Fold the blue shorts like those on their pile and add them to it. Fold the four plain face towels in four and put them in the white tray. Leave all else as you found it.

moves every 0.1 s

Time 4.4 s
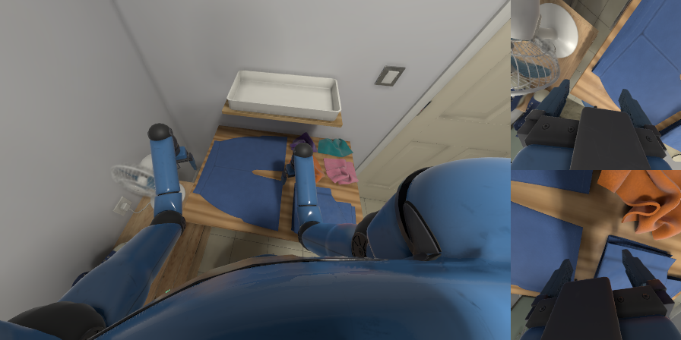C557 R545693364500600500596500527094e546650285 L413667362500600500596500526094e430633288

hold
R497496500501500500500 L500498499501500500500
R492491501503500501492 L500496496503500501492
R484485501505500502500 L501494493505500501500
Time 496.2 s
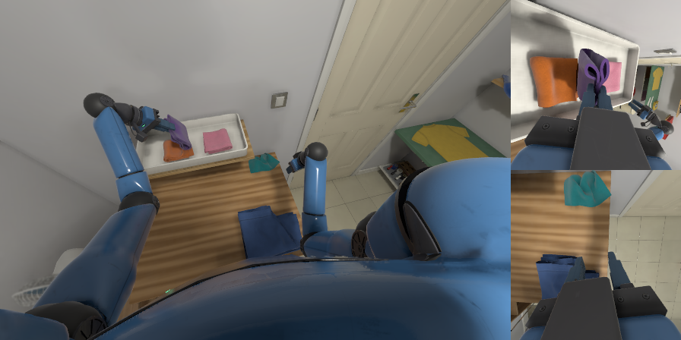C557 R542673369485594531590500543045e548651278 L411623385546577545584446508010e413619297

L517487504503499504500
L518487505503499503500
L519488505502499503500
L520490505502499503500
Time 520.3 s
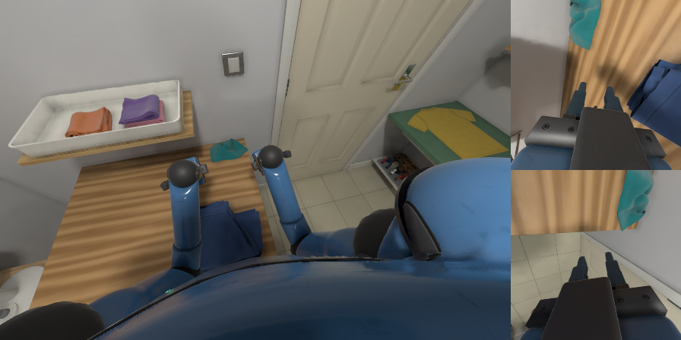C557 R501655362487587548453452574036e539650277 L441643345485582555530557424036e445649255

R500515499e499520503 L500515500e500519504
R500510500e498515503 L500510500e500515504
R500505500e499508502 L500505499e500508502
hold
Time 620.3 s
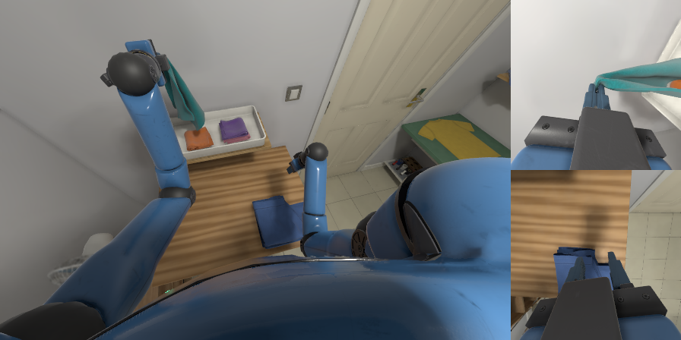C557 R543674369485594531590500543045e548651278 L423559390475527593507596473004e439617305

hold
hold
hold
hold
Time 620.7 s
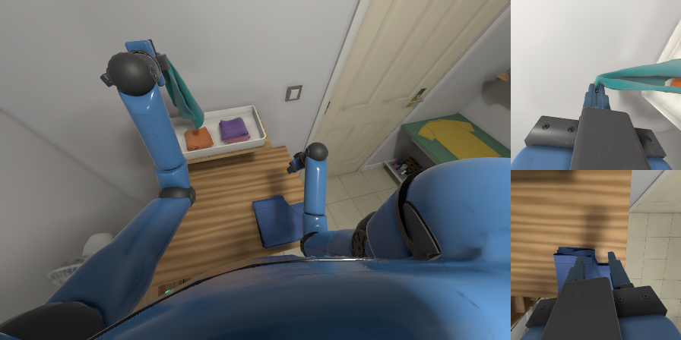C557 R543674369485594531590500543045e548651278 L423559390475527593507596473004e439617305

hold
hold
hold
hold
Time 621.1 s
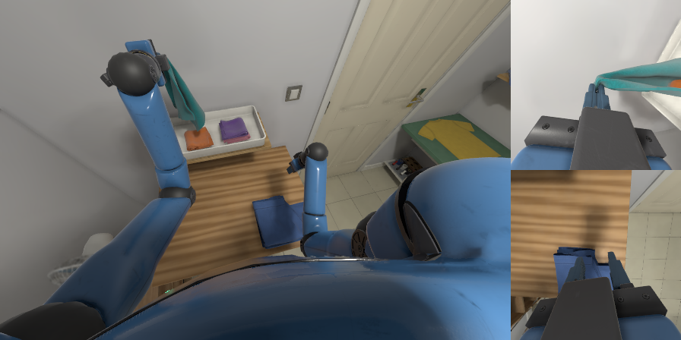C557 R543674369485594531590500543045e548651278 L423559390475527593507596473004e439617305

hold
hold
hold
hold
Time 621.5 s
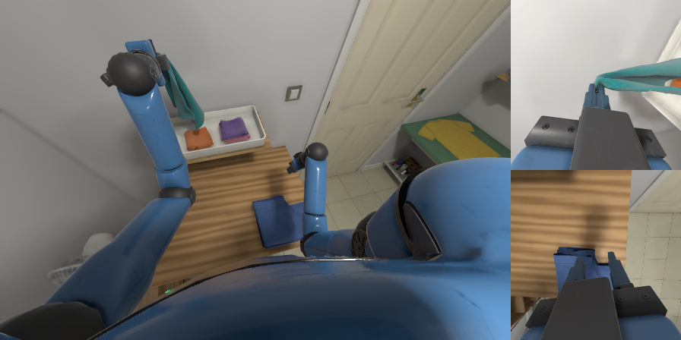C557 R543674369485594531590500543045e548651278 L423559390475527593507596473004e439617305

hold
hold
hold
hold
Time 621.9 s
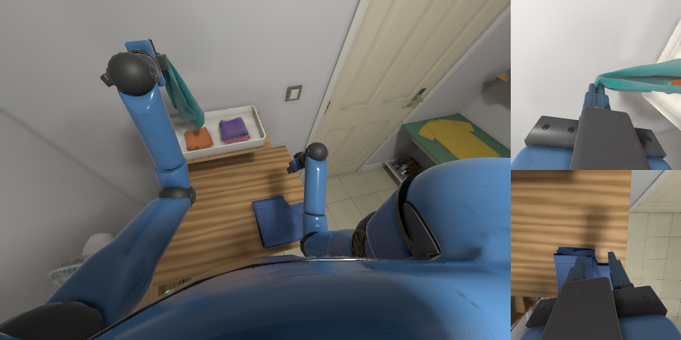C557 R543674369485594531590500543045e548651278 L423559390475527593507596473004e439617305

hold
hold
hold
hold
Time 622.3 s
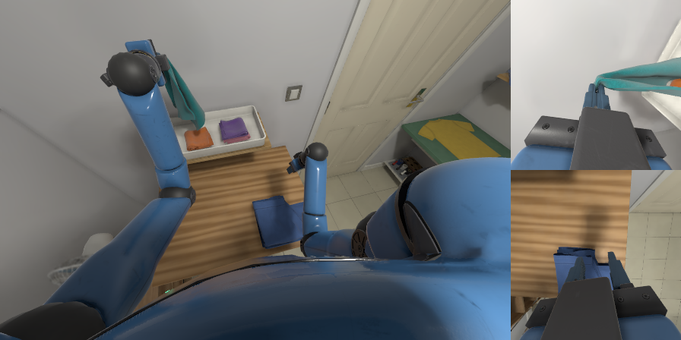C557 R543674369485594531590500543045e548651278 L423559390475527593507596473004e439617305

R497495499501499501500
R494489499502498501500
R492484498503498502500
R489480498504497503500
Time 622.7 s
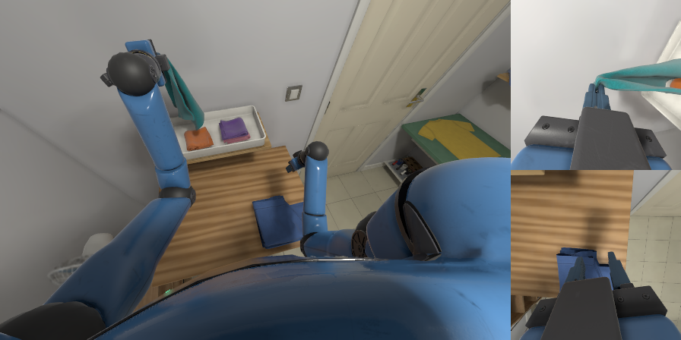C557 R541670368483593533590500545045e547651277 L423559390475527593507596473004e439617305

R485475497505496503500
R482470497506496504500
R479466496507495505500
R476464496508494505500
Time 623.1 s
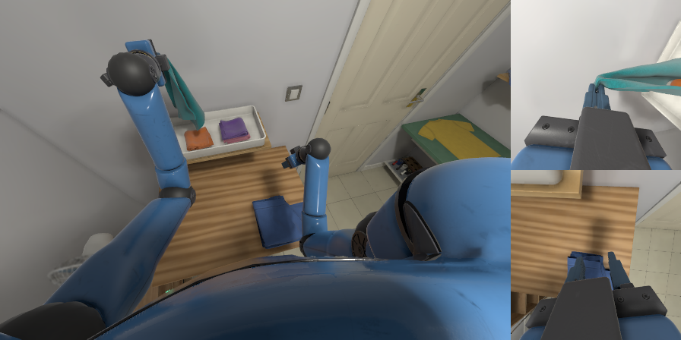C557 R533657367475588540586501550045e547651278 L423559390475527593507596473004e439617305

R474463496508494506500
R473464496508494506500
R473466496508494505500
R473467496508494505500
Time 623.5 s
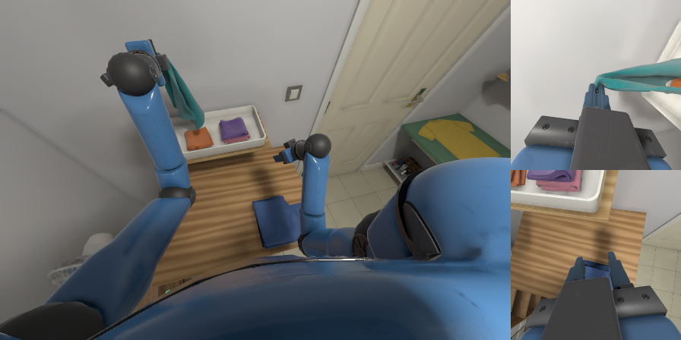C557 R521641365465580548581501558045e546651281 L423559390475527593507596473004e439617305

R472468495508494506500
R471469495508494506500
R471471495508494506500
R470473496507495506500
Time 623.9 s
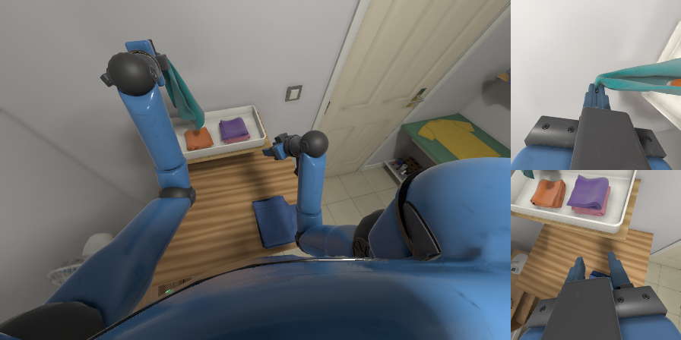C557 R509628363454571554576500565045e543650284 L423559390475527593507596473004e439617305

R469474497505495506500
R467474498505496507500
R466475500505496507500
R465476502504496506500
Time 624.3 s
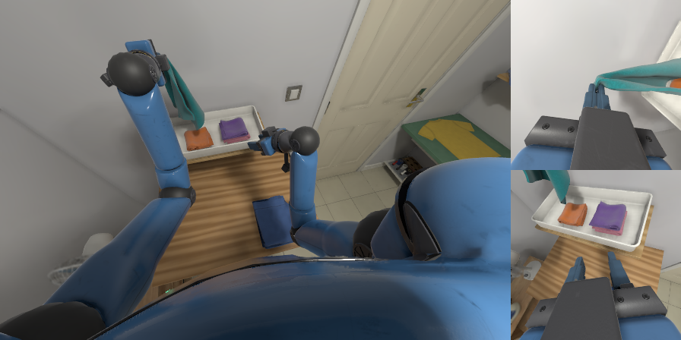C557 R494616362444561556572502570045e539648289 L423559390475527593507596473004e439617305

R464476504504496506500
R463477505505496507500
R463478506505495507500
R462478507505495507500
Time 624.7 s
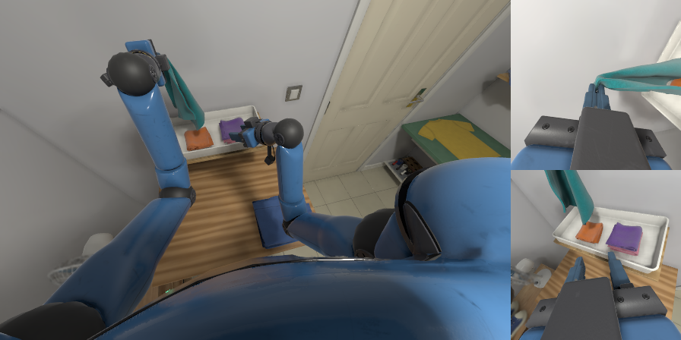C557 R478606364435552555566504575045e532645295 L423559390475527593507596473004e439617305

R460479508505496506500
R460481509504496506500
R462484508504496506500
R466486508504497506500
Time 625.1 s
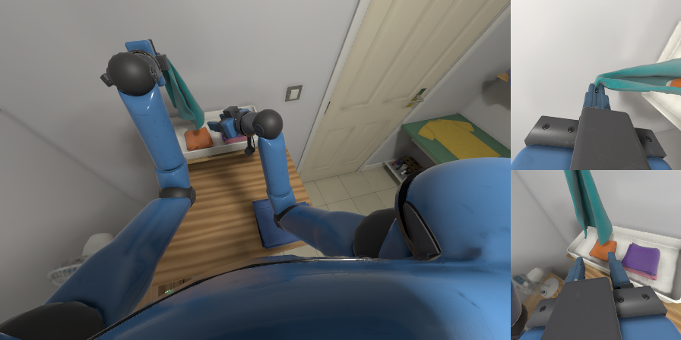C557 R460598368427542554561505579045e524641300 L423559390475527593507596473004e439617305

R472489507503498505500
R477491505503498504500
R483493504
R488495503502499502500
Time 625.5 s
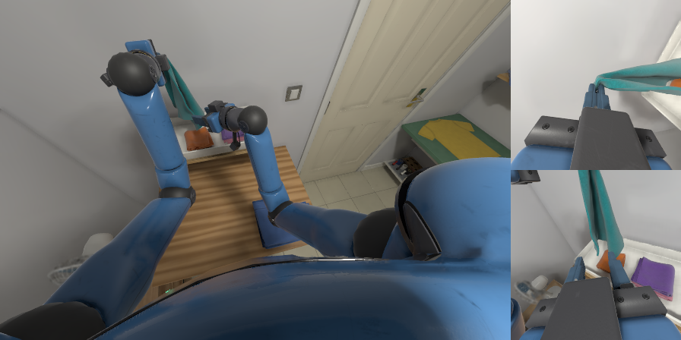C557 R450594370423536553559505581045e520639302 L423559390475527593507596473004e439617305

R494498501
hold
hold
R500499500
hold
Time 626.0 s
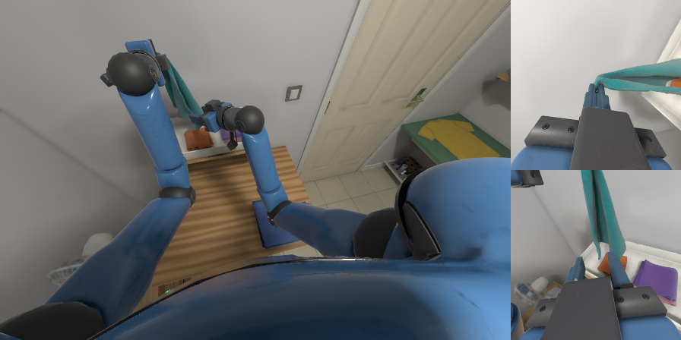C557 R448593371423534553558505581045e519639302 L423559390475527593507596473004e439617305

R497502502
R494505505500500500497
R491508507
R489509508
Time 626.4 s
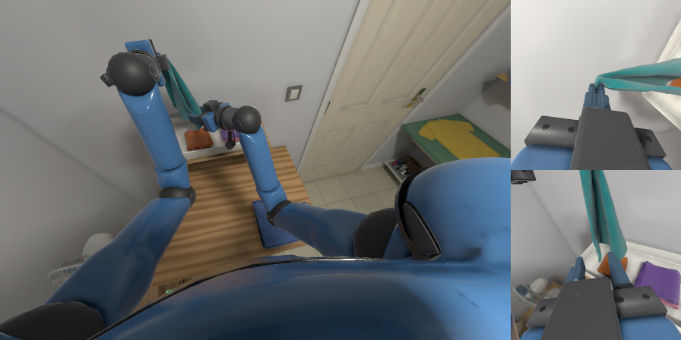C557 R445596373423534553558505581041e519639302 L423559390475527593507596473004e439617305

R488509509
R488508510500500500494
R487508510
R487508509500500500494
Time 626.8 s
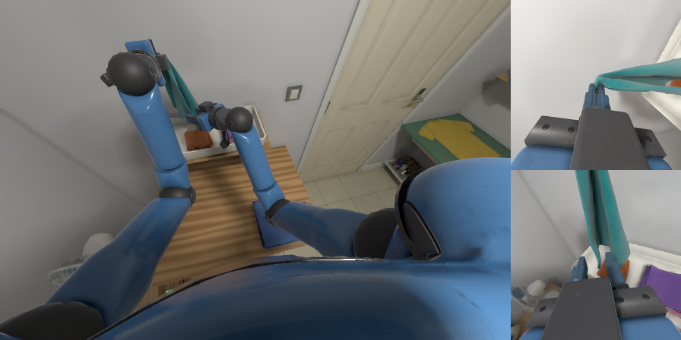C557 R440600377423535553558505581036e517638302 L423559390475527593507596473004e439617305

R489506507
R492504505
hold
hold
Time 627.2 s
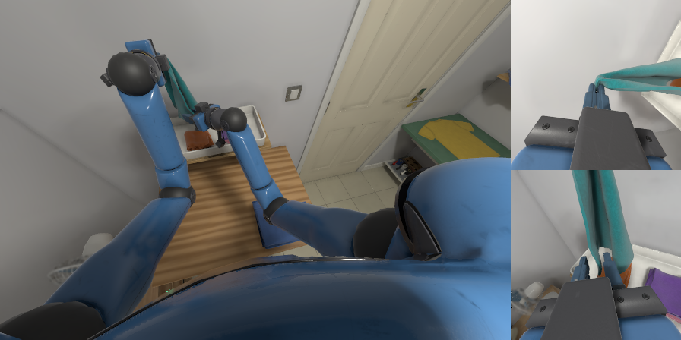C557 R436602379423535553558505581030e516637302 L423559390475527593507596473004e439617305

R500499500500500500494
R500500500
R500500500500500500494
hold
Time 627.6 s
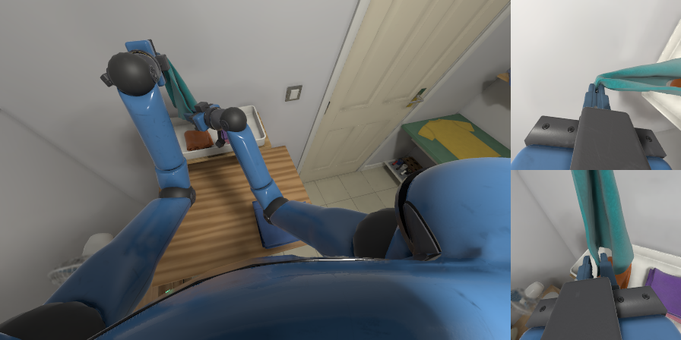C557 R436602380423535553558505581018e516637303 L423559390475527593507596473004e439617305

R500499499500500500494
hold
R500500500500500500496
R501500500
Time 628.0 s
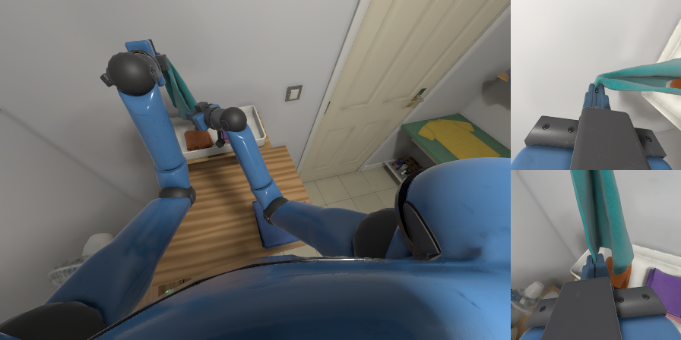C557 R436602380423535553558505581006e516637303 L423559390475527593507596473004e439617305

R501499500500500500497
hold
hold
R500500499
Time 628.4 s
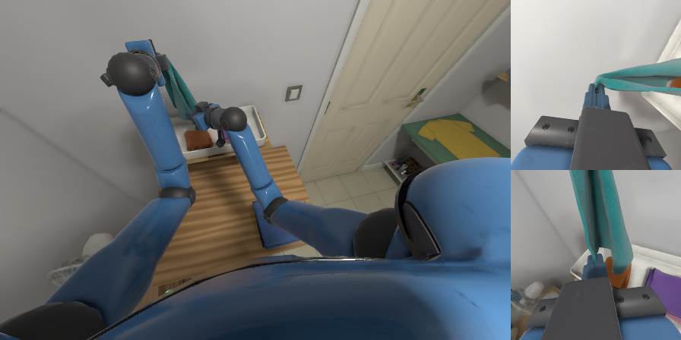C557 R436601380423535553558505581003e516637303 L423559390475527593507596473004e439617305

hold
R500500499500500500504
hold
hold
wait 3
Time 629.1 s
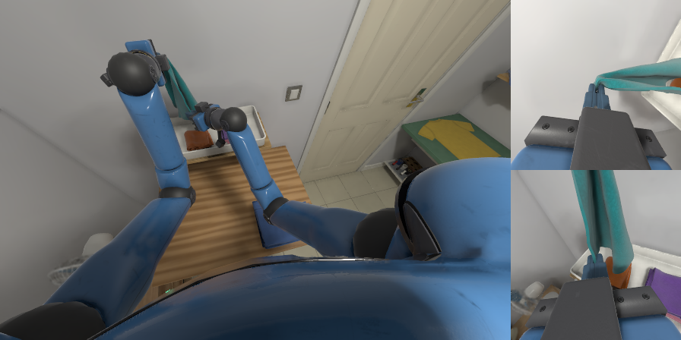C557 R436602379423535553558505581003e516637303 L423559390475527593507596473004e439617305

R501499500501500499500 L500499498
R502499500 L499499496
R503498499502501498500 L499500494
R503498499502501497500 L499500494
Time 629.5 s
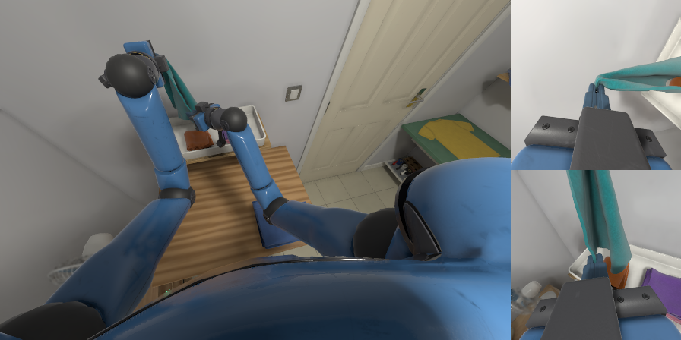C557 R437601379424535554559502581003e516637302 L423560389475527593507596473004e439617305

R504498499502501497500 L498500493
R505498499503501497500 L498500492500500499500
R505499499504501496500 L498500491
R506498499504501495500 L498501490499500500500
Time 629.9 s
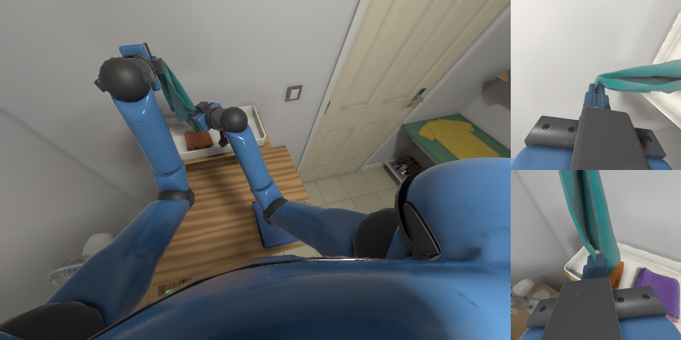C557 R439601379427537557560495580003e516637302 L422560385475528593508596473004e438618304

R507497499504501495500 L498501489
R507496499504502494500 L498502488
R507497498504502494500 L498502487
R508497498505502494500 L497502486499500500500
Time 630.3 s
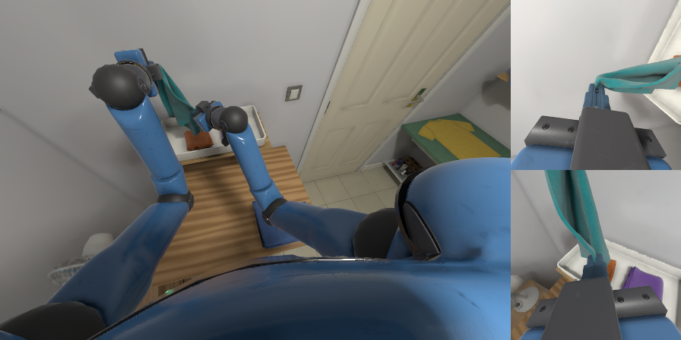C557 R442600379431539561561485578003e515637302 L421561380475529593507596472004e438620303

R509497498506502493500 L497503485
R509496498506502492500 L498504485499500499500
R509496497506502492500 L499506485498500499500
R509495497507502492500 L499507484
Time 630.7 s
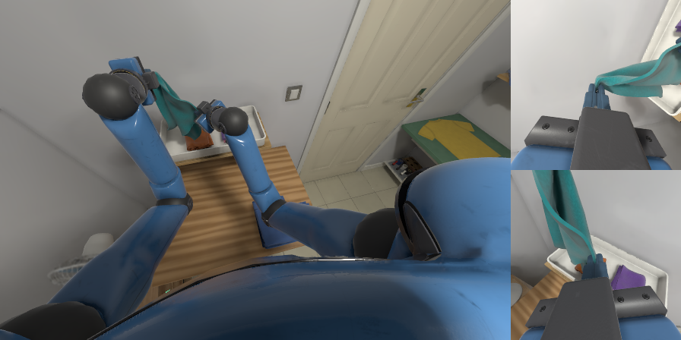C557 R446598378438541567560470574003e514637301 L420563373476531592508595470004e436622301

R509496497506503492500 L499509484498500500500
R509495497506503492500 L499510484
R509495497506502492500 L499510485498500500500
R509496497507502492500 L499511485
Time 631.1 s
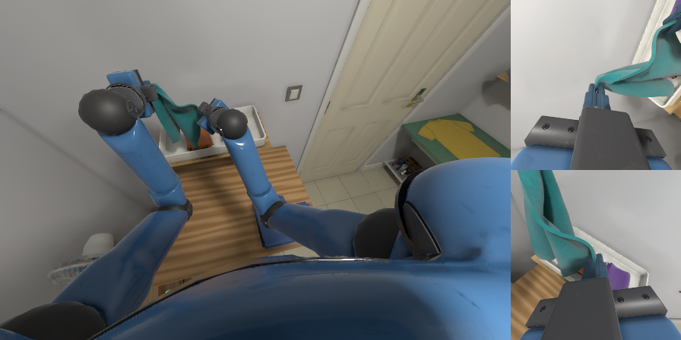C557 R450596377445541573559456568003e513637300 L420568366476533591508594468004e436626298

R509496497506501492500 L499512486498500499500
R508495496505501491500 L500512487
R508495495505500491500 L500512489498500499500
R509495495505500491500 L500512490
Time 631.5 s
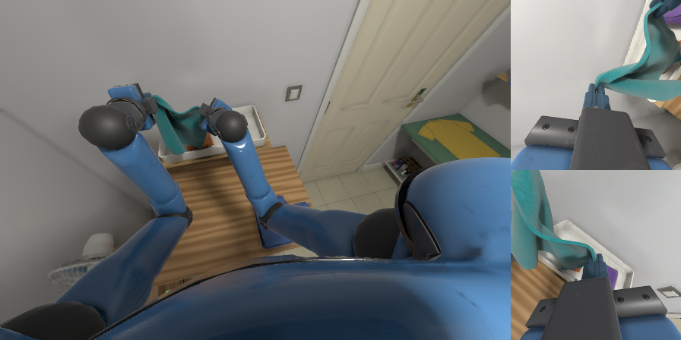C557 R454594375451541577552443564003e512637299 L420573361476536590510593466004e436630293

R509494495505500491500 L501513490498500500500
R509494495505499491500 L501514490497500500500
R509494495505499491500 L501515491497500499500
R509494494505500491500 L501515492497500499500
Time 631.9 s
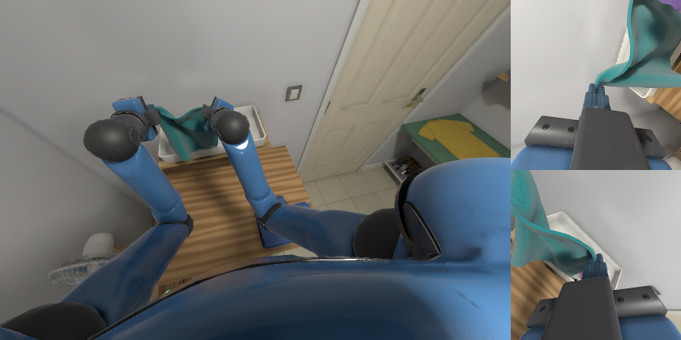C557 R458592373456542580543432559003e511637298 L420580357476539589510592462004e436634288

R508495494505500491500 L501516492497500499500
R508495494504500491500 L501517492497500499500
R507495494504500490500 L501517492497500499500
R506496495505499491500 L501515493
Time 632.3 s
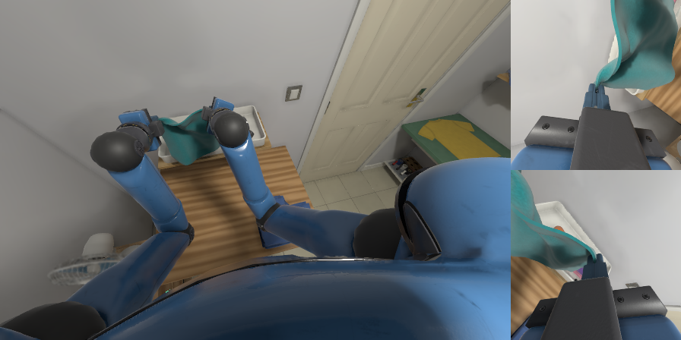C557 R461590370462542582533423554003e510637298 L420587353477543587511590458004e437638282

R504498497503499495500 L500509496498500500500
R502499499 L500503499
hold
hold
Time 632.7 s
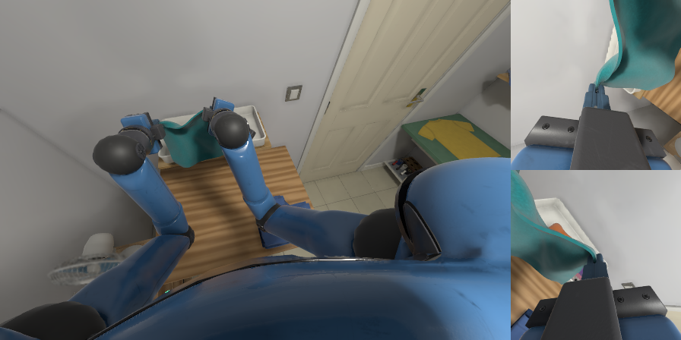C557 R462589370462541583530421553003e510637297 L420589353477544587511590457004e437639280

R502499498502500496500 L501507497
R505498495504500492500 L501514494498500499500
R505499493504499491500 L501517492497500499500
R504499493504499490500 L502517493497500499500
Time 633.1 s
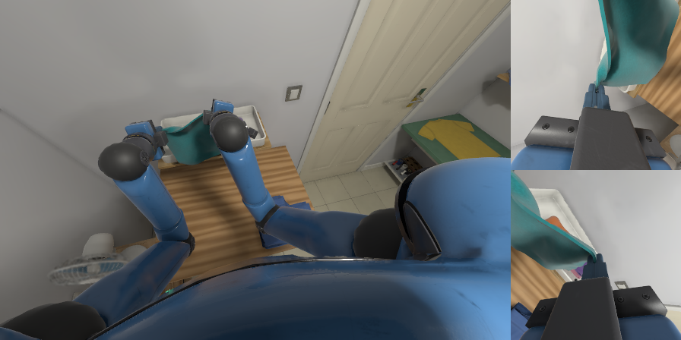C557 R464589368466541585521415549003e509637296 L421595351477547585512588454004e437642276

R504501494503499490500 L502516494497500499500
R504503496501499490500 L502517494496500499500
R504504496501498490500 L502517495496500499500
R503504496501498490500 L503517496496500499500
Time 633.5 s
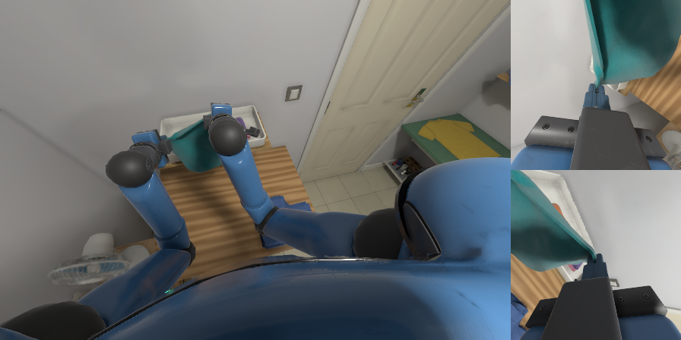C557 R466590366471544585506412547003e508637295 L422602348478552583514585450004e438645270

R503506495501498490500 L503517495496500499500
R503507495501498490500 L502517494496500499500
R504507494501499490500 L502517494496500499500
R504508494501499490500 L502517495496500499500
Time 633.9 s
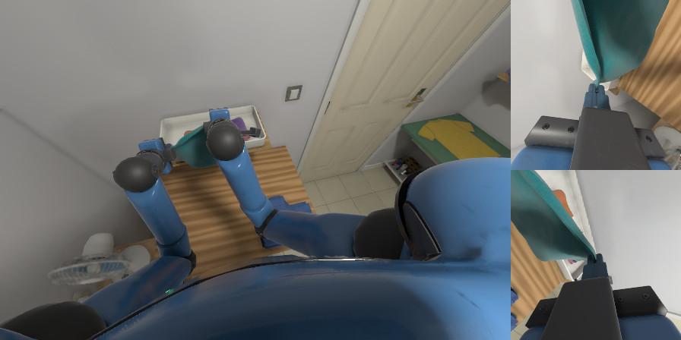C557 R467594364476546585491411546003e508638293 L423610346479557579515582445004e439647264

R504512494498499493500 L502518495496500499500
R505517493495499497500 L502518495496499499500
R505523493494500498500 L502518495496499500500
R505528493494500498500 L501517494495500500500
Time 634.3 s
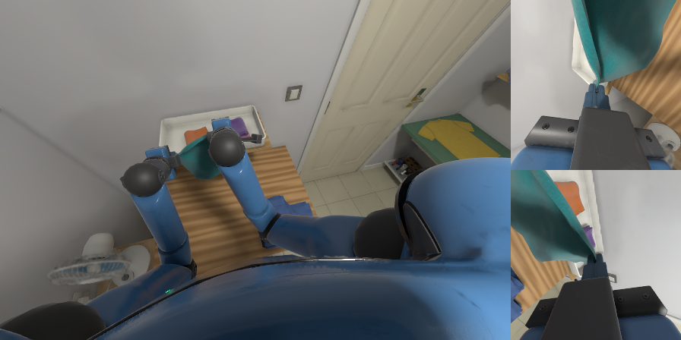C557 R469602361478553582486415551003e511641290 L424618344479562576516579440004e440649258

R505531491494500499500 L501517494495500499500
R505532491494500499500 L501517494496500499500
R504531491494500498500 L502517493496500499500
R503529491493500498500 L502516493496500499500
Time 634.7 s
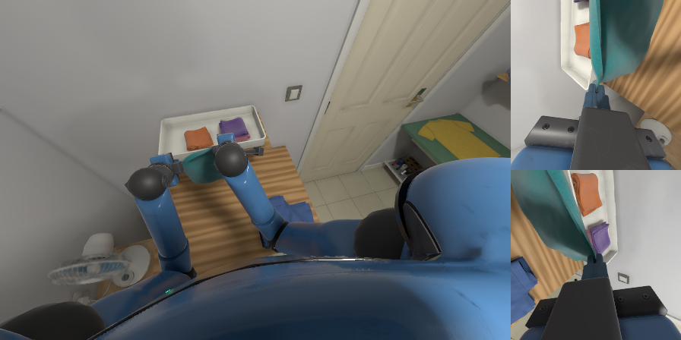C557 R471616357479561576484421559003e519645284 L425625341481567572517574435004e441650253

R502526491493500498500 L501515494496500499500
R503524492494500499500 L501514495496500499500
R502522492495500499500 L501513495496500499500
R502520492495500498500 L501512495497500499500
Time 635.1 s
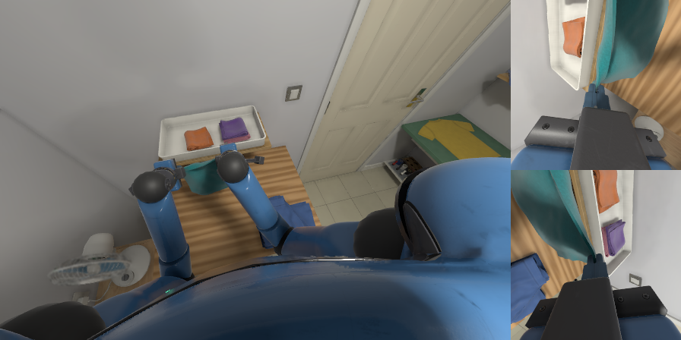C557 R472627353481568571482426565003e524648280 L425632339482571568518570431004e441651249

R502518493495500499500 L501511496497500499500
R502517493495500499500 L501509496497500499500
R502514494496500499500 L501508496
R502513495496500499500 L501508496498500500500
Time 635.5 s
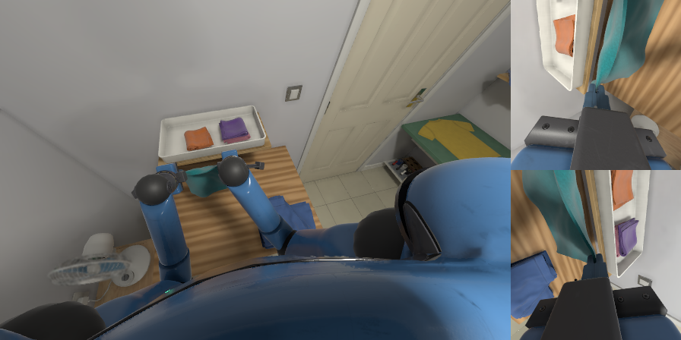C557 R473634351482572566481431570003e527649278 L425636337482574565519568429004e441652246

R501511496497500499500 L501507497498500500500
R501509496497500499500 L500506498498500499500
R501507496 L500504498
R501506498499500500500 L500503498499500500500
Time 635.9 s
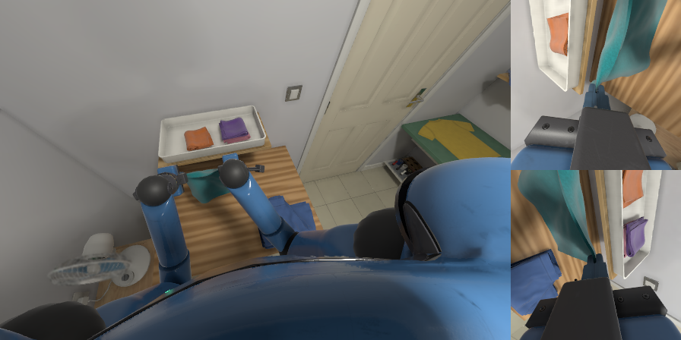C557 R473638349483575564480434572003e528649276 L426638336483575564520566427004e442652245

R500503499499500500500
hold
L500500500
hold
